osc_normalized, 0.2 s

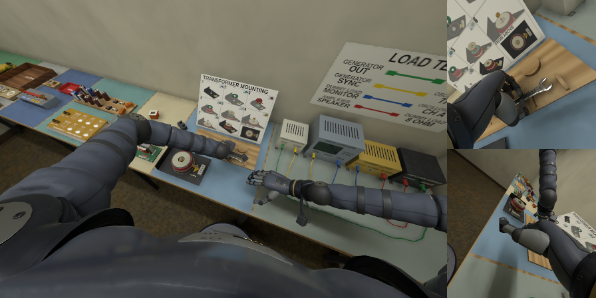R 339 -111 108, 10 29 -95, 31 90 31, 30, tips 86 61 87, 21 106 124, 4 106 125, -13 107 121, -29 103 103. L 531 48 17, -1 2 -100, -98 18 1, 3, tips 18 -33 107, 18 -57 108, 7 -45 63, -10 -43 56, -22 -42 51. Base. Head 10 57. Camera 119 12 730, 53 9 -84, 17 -99 0

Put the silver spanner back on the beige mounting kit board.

[0.002, -0.001, -0.001, 0.000, 0.000, 0.000, 0.38, 0.000, 0.000, 0.000, 0.000, 0.000, 0.000, 0.000, 0.000, 0.000, 0.000, 0.000, 0.000, 0.000, 0.000, 0.000, 0.001, 0.001, 0.004, 0.000, 0.000, 0.000, 0.99, 0.000, 0.010, 0.007, 0.000, -0.013, 0.007, 0.000, 0.000, 0.000, 0.000, 0.000, 0.000, 0.000, 0.000, 0.000, 0.000, 0.000, 0.000, 0.000, 0.000]
